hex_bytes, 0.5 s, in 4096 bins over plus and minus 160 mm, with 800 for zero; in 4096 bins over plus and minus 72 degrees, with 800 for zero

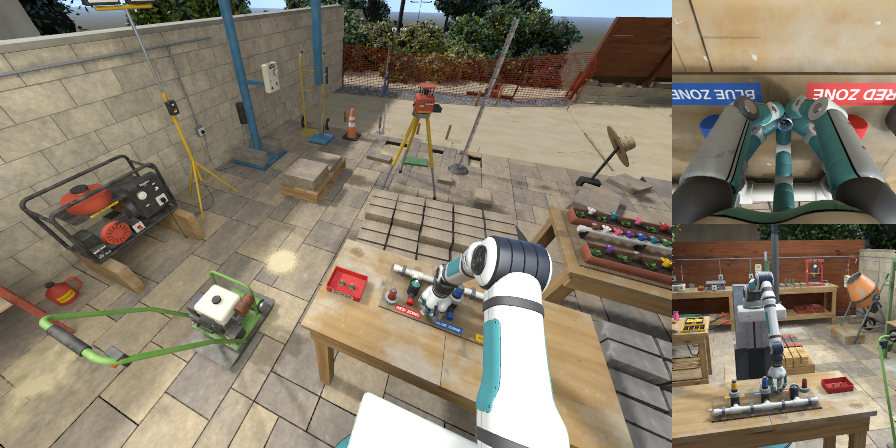R 384 960 490, 0 100 0, -22 0 98, 12, tips 0 -14 146, 14 -4 146, 9 11 146, -8 11 146, -12 -4 146. Base. Camera 982, 0 69 72, 100 0 0

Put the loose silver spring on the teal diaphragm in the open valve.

83D97759C800800800FFF8008008008008008008008008008028118127FB801811800800800
